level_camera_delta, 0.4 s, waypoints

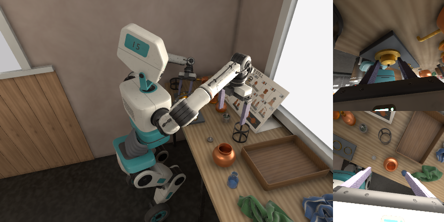R 262 615 725, 0 100 0, 49 0 -87, 128. L 78 872 1279, -24 70 -68, 94 0 -33, 66. Base. Camera 914, -4 62 78, 100 6 0

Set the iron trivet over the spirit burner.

R499500500 L504488513 B500500500
